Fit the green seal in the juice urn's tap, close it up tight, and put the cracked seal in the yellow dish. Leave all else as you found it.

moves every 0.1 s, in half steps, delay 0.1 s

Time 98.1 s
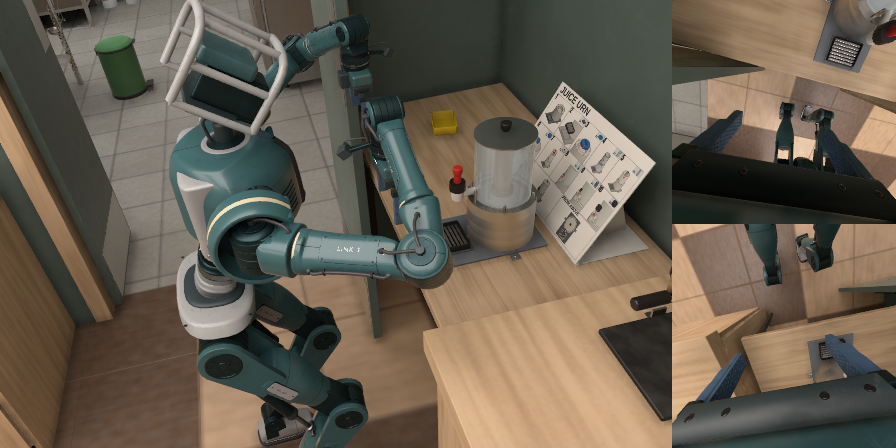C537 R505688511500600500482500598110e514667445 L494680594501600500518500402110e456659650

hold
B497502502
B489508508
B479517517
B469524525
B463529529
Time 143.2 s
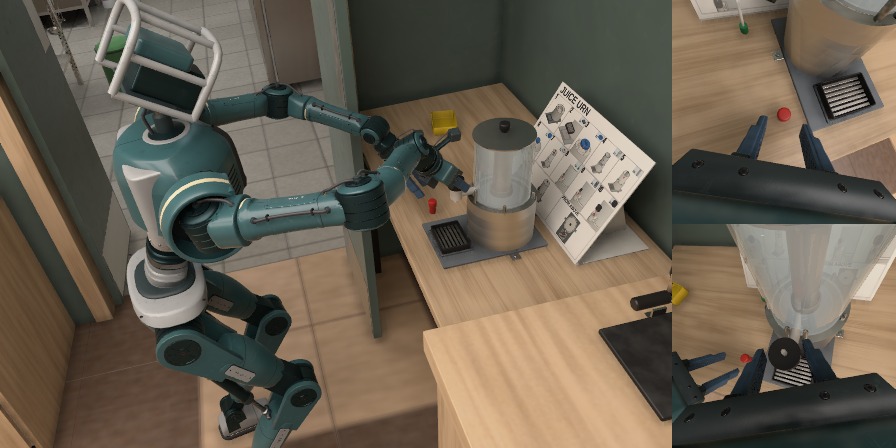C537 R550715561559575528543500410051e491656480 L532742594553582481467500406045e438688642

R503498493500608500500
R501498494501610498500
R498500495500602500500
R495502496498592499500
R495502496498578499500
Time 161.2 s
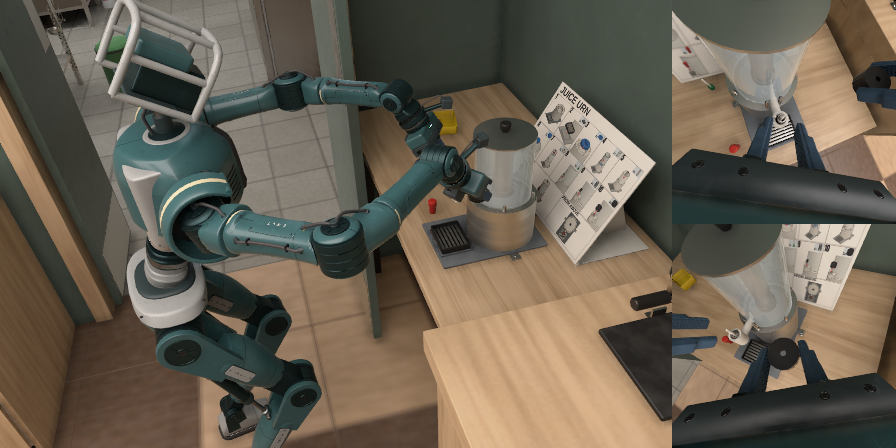C537 R555699528547575546570500428039e480658448 L544703560552583479463500407030e453667613

L500500500
L503506497
L508512497
L514520498
L518526495
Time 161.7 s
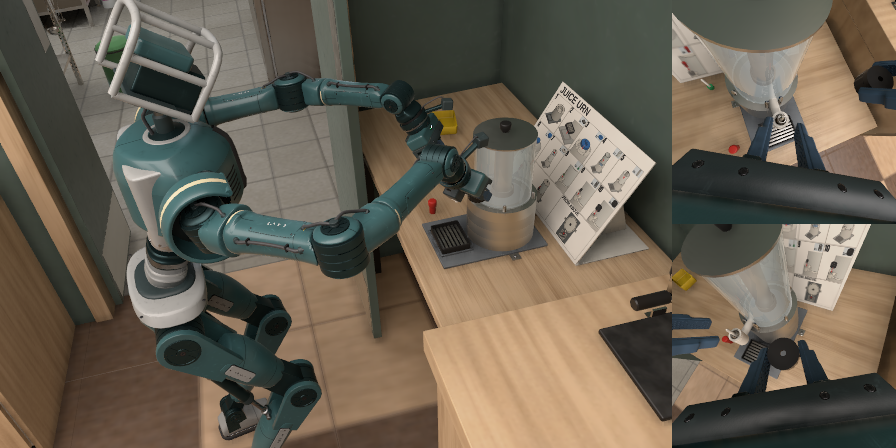C537 R555699528547575546570500428039e480658448 L544704560552583479463500407030e453668612

L518530493
L520530496
L515524496
L510516498
L505508498
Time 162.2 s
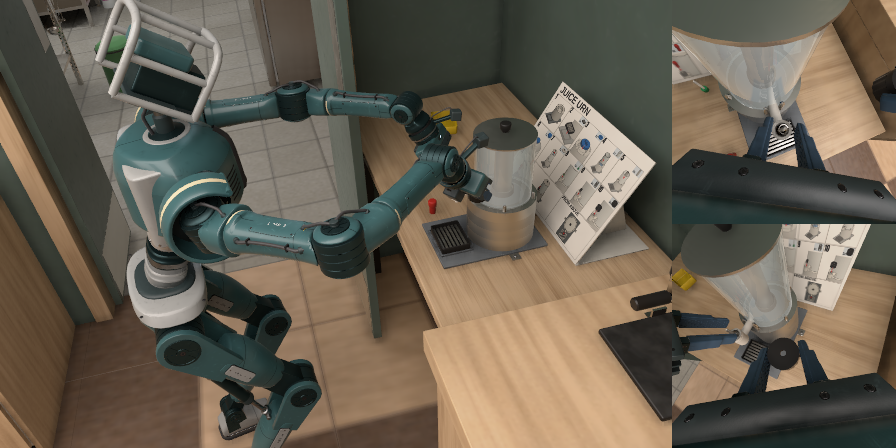C537 R555699528547575546570500428039e480658448 L549711559552583479462500407030e454672605

L503502499
hold
hold
L500500500500500500470
hold
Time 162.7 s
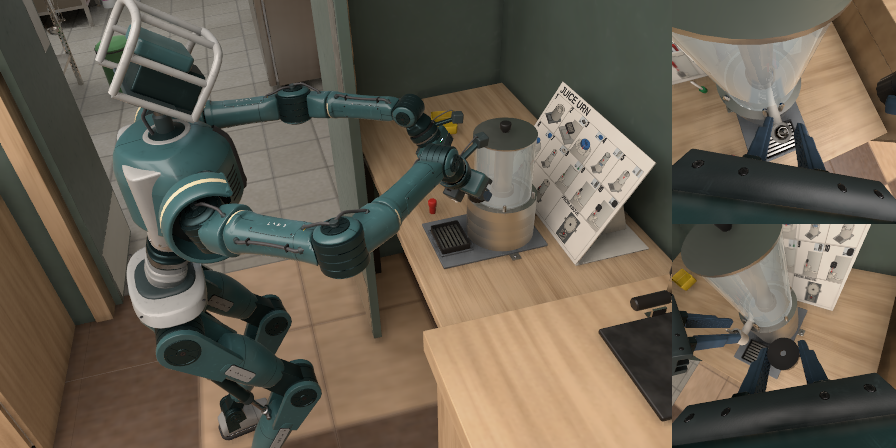C537 R555699528547575546570500428039e480658448 L550712559552583479463500407030e454672604

hold
hold
hold
hold
L500498500
L500488500
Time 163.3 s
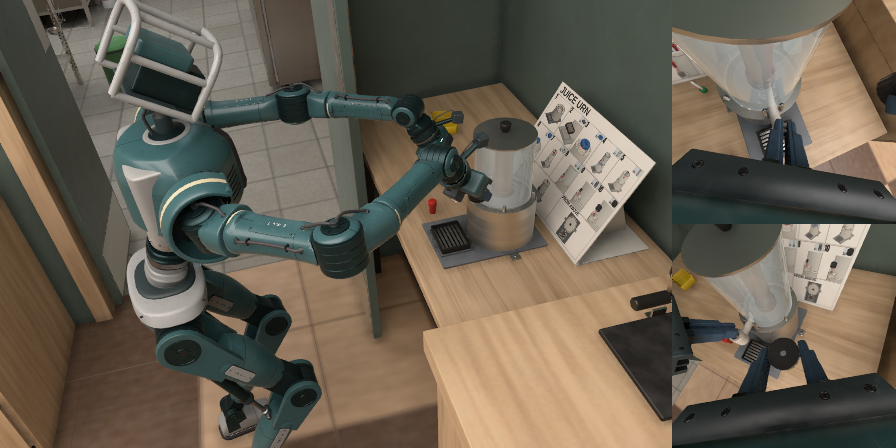C537 R555699528547575546570500428039e480658448 L550712559552583479463500407005e454672604

L500476500
L500460500
L498450504500498500500
L495456520500492500500
L490474542500484500500
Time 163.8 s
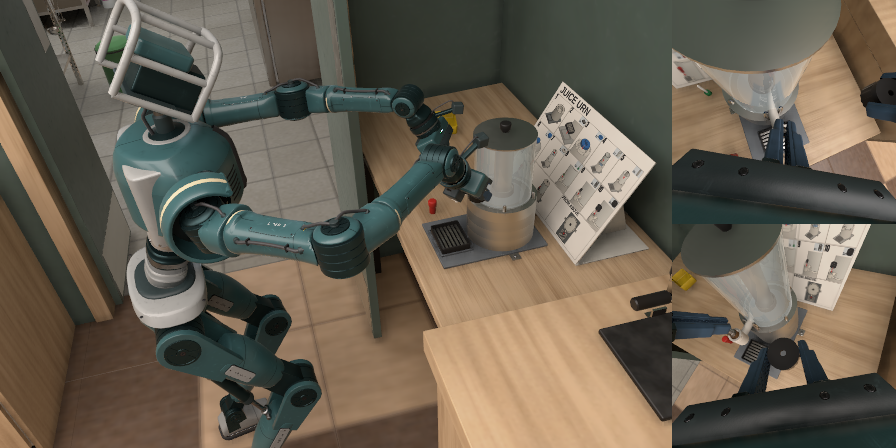C537 R555699528547575546570500428039e480658448 L550705559552583479463500407005e454668604

L484512570500472500500e486500570
L479548591501464498500e481512588
L475570605500460500500
L473572604500460500500
L472570601500460500500
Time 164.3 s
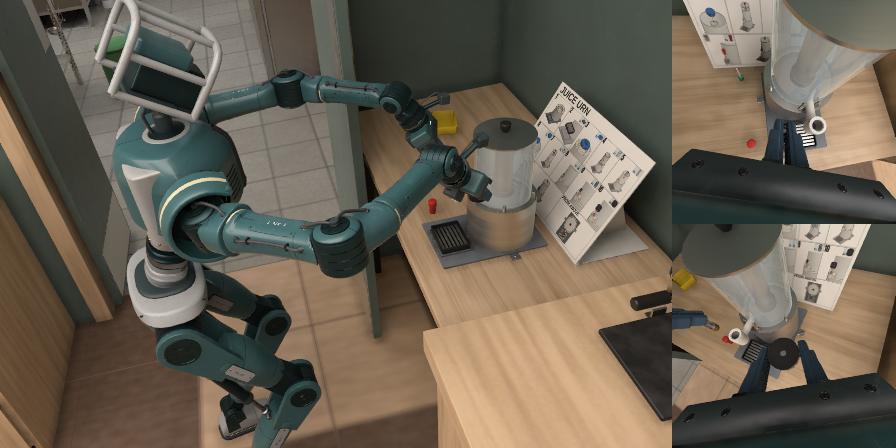C537 R555699529547575546570500428039e480657448 L545711580557582495491500400005e449671625

L471570603500458500500
L471568603500458500500e473524549
L472568601502460501500e475520541
L475570596502462501500e476524533
L476572583500466500500
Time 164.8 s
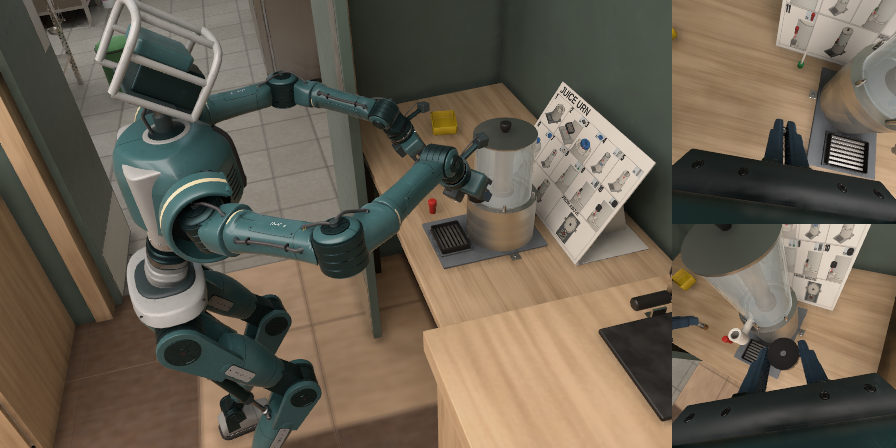C537 R555699528547575546570500428039e480658447 L538730607555582516528500404005e443678637

L484570554500478500500
L493564525500490500500
L498550505
L500534500
L499516497
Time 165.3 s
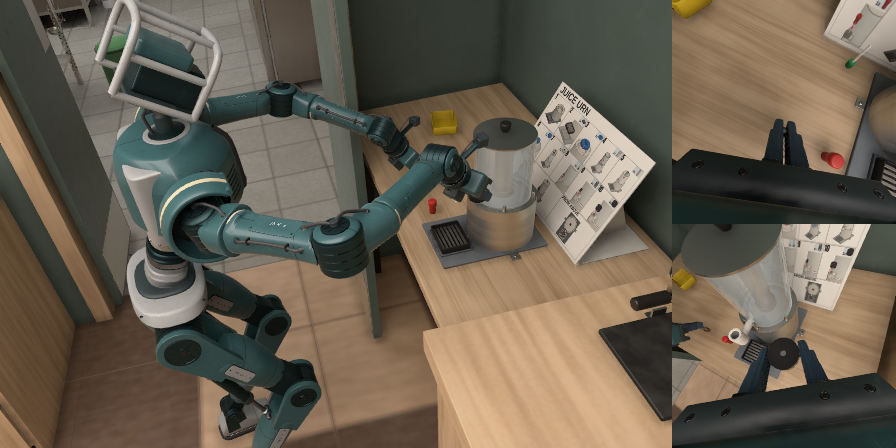C537 R555699528547575546570500428039e480658448 L535746617552582523541500409005e441686638

hold
hold
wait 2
L502504501
L502508501
L500510500
